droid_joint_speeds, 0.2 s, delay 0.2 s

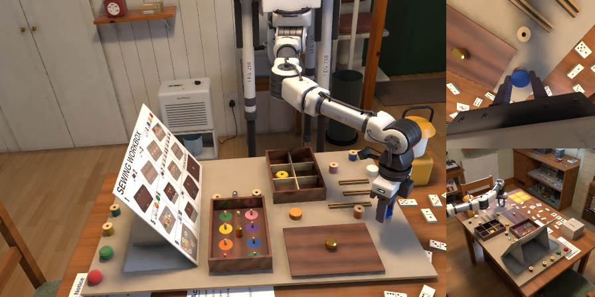R joints 17 89 -93 57 90 -87 -5, 893 138 102, 1 -1 -100, -71 70 -1, 36. Torso joints 618. Base. Camera 1575 -206 789, -83 -5 -56, 0 100 -9

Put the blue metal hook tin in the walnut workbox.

[0.69, 0.00, 0.01, 1.03, -0.05, 0.00, 0.35, 0.72, 0.007, 0.000, 0.000, 0.00]
